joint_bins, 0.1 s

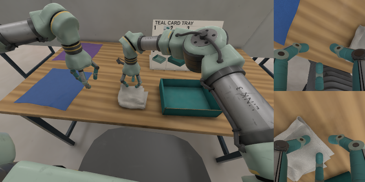R joints 102 -11 -116 58 -90 87 -84, 543 107 829, 1 -1 -100, 51 -86 1, 44, tips 0 -30 147, 26 15 146, -26 15 147. L joints 109 57 -96 114 -116 116 -15, 432 291 929, 0 0 -100, 83 -56 0, 51, tips 0 34 147, 29 -17 147, -29 -17 147. Torso joints 245. Base. Head 9 49. Camera 103 14 1278, 65 10 -75, 15 -99 0

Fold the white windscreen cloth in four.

127 128 128 128 128 127 129 80 128 128 128 128 128 128 128 128 128 128 128 128 128 128 128 128 91 128 128 128 128 128 128 128 128 128 128 128 128 128 128 128
